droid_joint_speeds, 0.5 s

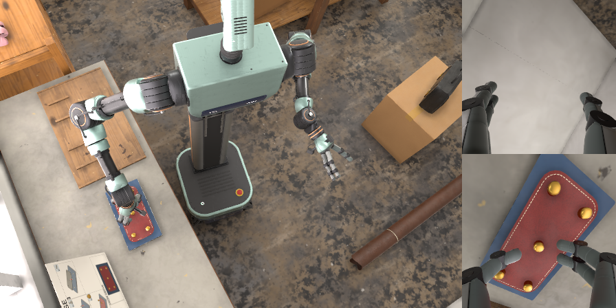R joints -35 49 103 41 -62 57, 251 -458 911, 3 -3 -100, 71 -70 4, 51, tips 0 -34 134, 12 33 136, -12 34 136. L joints -48 25 136 -58 -40 19, 385 370 1171, 90 36 -23, -43 78 -45, 126, tips 0 75 145, 12 -74 147, -12 -74 147. Torso joints 945. Base. Camera 694 -281 2539, -33 17 -93, 31 95 7

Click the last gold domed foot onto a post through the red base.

[-0.34, 0.85, 0.42, 0.19, 0.26, 0.77, 0.54, 0.000, 0.000, 0.000, 0.000, 0.000, 0.000, 0.000, 0.000, 0.000, 0.00, 0.00, 0.00, 0.01, 0.00, -0.01, 0.00, 0.000, 0.000, 0.000, 0.000, 0.000, 0.000, 0.000, 0.000, 0.000, -0.001, 0.000, 0.000, 0.000]
